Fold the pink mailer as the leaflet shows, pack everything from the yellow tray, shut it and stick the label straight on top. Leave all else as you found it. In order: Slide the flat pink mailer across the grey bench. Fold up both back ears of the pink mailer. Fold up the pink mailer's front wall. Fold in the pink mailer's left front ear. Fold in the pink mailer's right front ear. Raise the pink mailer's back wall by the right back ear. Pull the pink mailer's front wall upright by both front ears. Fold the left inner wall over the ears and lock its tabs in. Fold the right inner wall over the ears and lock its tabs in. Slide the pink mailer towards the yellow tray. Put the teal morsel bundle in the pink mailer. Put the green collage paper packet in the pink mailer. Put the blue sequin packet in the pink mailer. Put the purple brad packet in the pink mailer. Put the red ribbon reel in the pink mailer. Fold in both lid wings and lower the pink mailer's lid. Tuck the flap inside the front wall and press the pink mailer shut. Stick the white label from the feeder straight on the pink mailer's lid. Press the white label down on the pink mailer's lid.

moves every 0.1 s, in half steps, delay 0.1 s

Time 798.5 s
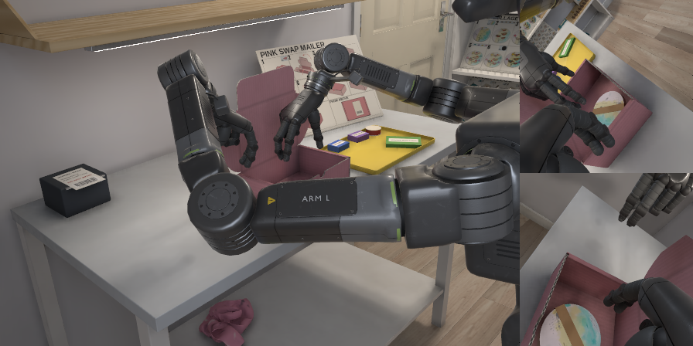C523 R525606541500600501413500451093t515493624i524601625m506602625r490540566l479539560e616586558 L482596495488599508420495441050t515486624i524420625m507421625r490460567l478461560e486584416

R578490566500562500500t500501500i500499500m500498500r500501500l500500499
R574494564500560500500t500499500
R572496564500560500500t500496499r500500501l500500501
R572498564500562500500
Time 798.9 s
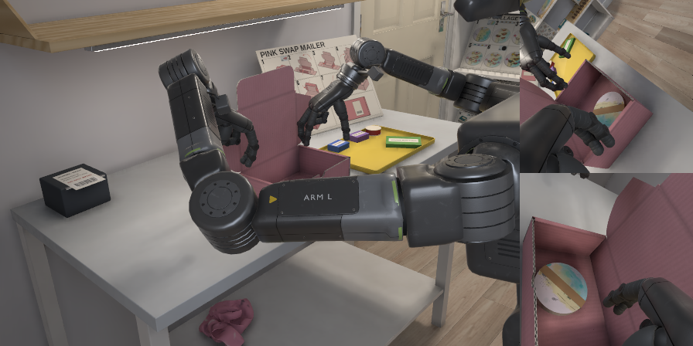C523 R540605555500600500400500492091t515495625i524600625m506600625r490541566l478539559e635586562 L482596495488599508420495441050t515486624i524420625m507421625r490460567l478461560e486584416

R572498562500562500500 L502498500
R570500562500562500500
R568502562500560500500
R570504562500562500500
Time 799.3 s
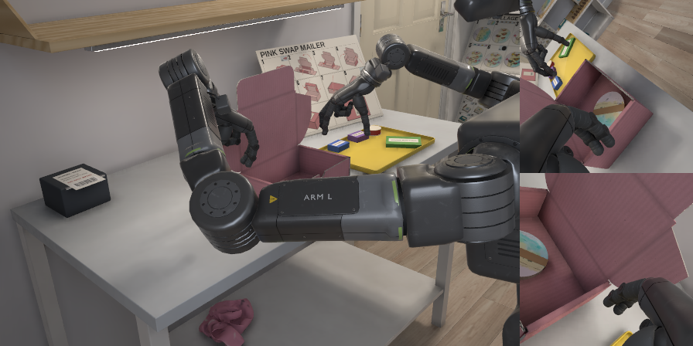C523 R553605568500600500406500535091t515494624i524600625m506600625r490541566l478539560e650585562 L482596496488599508420495441050t515486624i524420625m507421625r490460567l478461560e486584416

R570504562500562498500e552488496
R568506560500560498500
R568506562502560500500
R570508562502560500500
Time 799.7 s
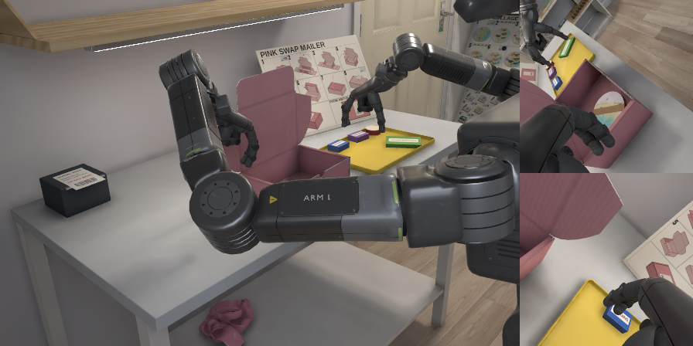C523 R567607581500600500429500571091t515494624i524600625m506600625r490541566l478539560e660584561 L482596496488599508420495441050t515486624i524420625m507421625r490460567l478461560e486584416

R570510562500560500500
R570512562500562498500
R568512560500562498500
R568512562502562500500
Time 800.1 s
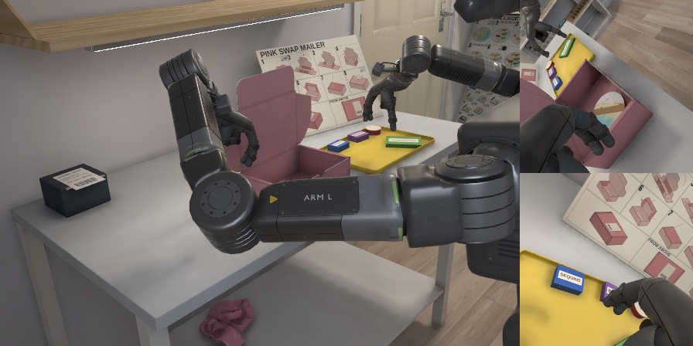C523 R581610594500600500465500594091t515494624i524600625m506600625r490541566l478539560e665584560 L482596496488599508420495441050t515486624i524420625m507421625r490460567l478461560e486584416

R568514562502560500500
R570516562502560500500e506496498
R570516562500560498500
R566514558500558500500
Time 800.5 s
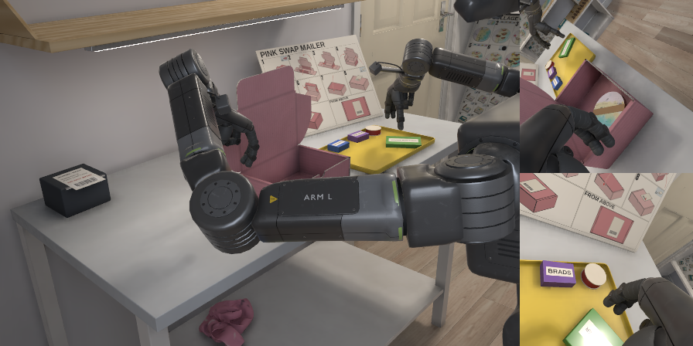C523 R595613607500600500507500600091t515494624i524600625m506600625r490541566l478539560e667584560 L482596496488599508420495441050t515486624i524420625m507421625r490460567l478461560e486584416

R541510535500538500500
R516502513
hold
hold
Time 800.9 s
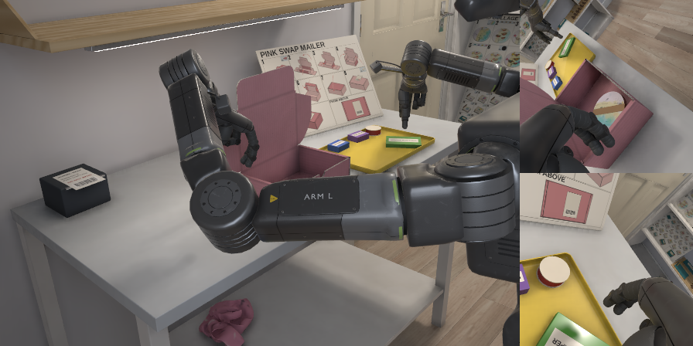C523 R600615612500600500524500597091t515494624i524600625m506600625r490541566l478539560e667584560 L482597496488599508420495441050t515486624i524420625m507421625r490460567l478461560e486584416

hold
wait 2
R498496496
hold
hold
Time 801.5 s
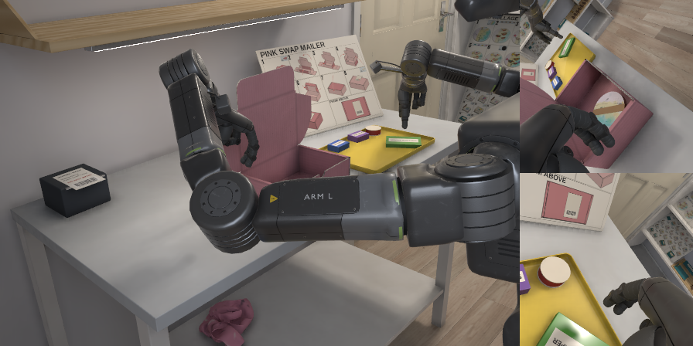C523 R600615612500600500524500597091t515494624i524600625m506600625r490541566l478539560e667584560 L482596496488599508420495441050t515486624i524420625m507421625r490460567l478461560e486584416

hold
R502528498500502500500
R504556500500504498500
R506566500500504498500
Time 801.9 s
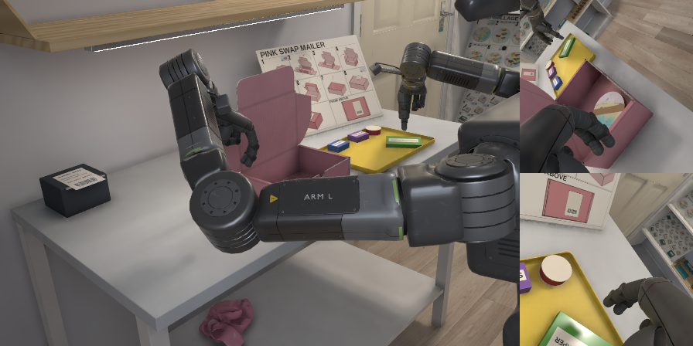C523 R600620612500600500525500597091t515494624i524600625m506600625r490541566l478539560e667586559 L482596496488599508420495441050t515486624i524420625m507421625r490460567l478461560e486584416

R504554498500504500500
R502544498
R502536498
R500520498
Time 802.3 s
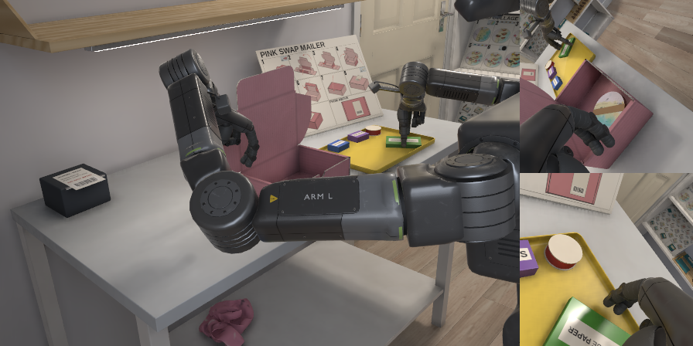C523 R601630612500600500526500596091t515494624i524600625m506600625r490541566l478539560e668589559 L482596496488599508420495441050t515486624i524420625m507421625r490460567l478461560e486584416

hold
hold
Rt500503500i500497500m500496500
Rt500509500i500491500m500491500
Rt500512500i500488500m500487500
